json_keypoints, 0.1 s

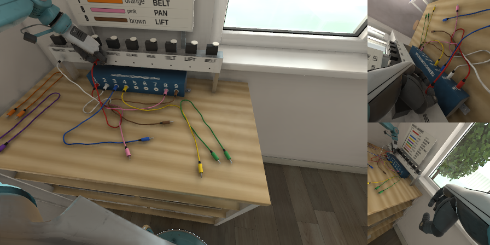R 433 -303 255, 16 23 -96, 76 59 27, 10, tips 17 29 106, 18 65 107, 6 44 74. L 562 548 113, 24 23 -94, -23 96 18, 2, tips 19 -34 106, 18 -59 109, 6 -45 62. Base. Camera 182 28 450, 56 23 -79, 38 -92 0
{"right": {"points": [414.1, -330.7, 369.8, 421.6, -312.0, 250.6, 444.6, -293.9, 258.7], "thumb": [17.2, 29.0, 106.0], "index": [18.0, 64.8, 107.4], "middle": [6.2, 43.7, 73.7]}, "left": {"points": [533.0, 519.8, 226.0, 559.3, 558.4, 114.9, 564.5, 537.0, 110.9], "thumb": [19.1, -34.5, 106.0], "index": [18.2, -58.5, 109.1], "middle": [6.4, -45.2, 62.4]}, "base": [0.0, 0.0, 0.000]}

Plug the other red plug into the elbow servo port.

{"right": {"points": [413.5, -330.6, 370.2, 420.9, -312.0, 250.9, 444.3, -293.7, 259.2], "thumb": [17.2, 28.9, 106.0], "index": [18.0, 64.8, 107.3], "middle": [6.2, 43.9, 73.3]}, "left": {"points": [511.0, 518.4, 241.4, 532.3, 560.9, 130.3, 541.3, 534.0, 125.5], "thumb": [19.1, -28.5, 106.9], "index": [17.2, -65.5, 108.1], "middle": [6.4, -44.2, 64.4]}, "base": [-0.2, -0.1, 0.000]}
